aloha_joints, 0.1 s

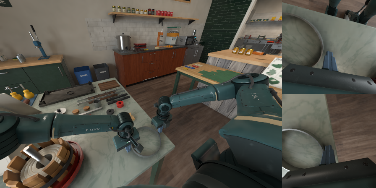R joints 97 73 -124 121 77 -66 50, 345 -320 23, -1 1 -100, 2 -100 -1, 0. L joints 90 -8 -113 88 -89 67 97, 343 -110 24, 0 0 -100, -1 100 0, 0. Torso joints 401. Base. Camera 105 -45 527, 71 -42 -57, -51 -86 0
[1.575, -0.144, -1.975, 1.541, -1.549, 1.168, 1.684, 0.00, 1.687, 1.266, -2.156, 2.115, 1.351, -1.149, 0.868, 0.00, 0.401, 0.000, 0.000, 0.000]

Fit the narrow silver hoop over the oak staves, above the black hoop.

[1.567, -0.150, -1.980, 1.531, -1.554, 1.163, 1.683, 0.00, 1.668, 1.257, -2.149, 2.112, 1.341, -1.141, 0.879, 0.00, 0.400, 0.000, 0.000, 0.000]
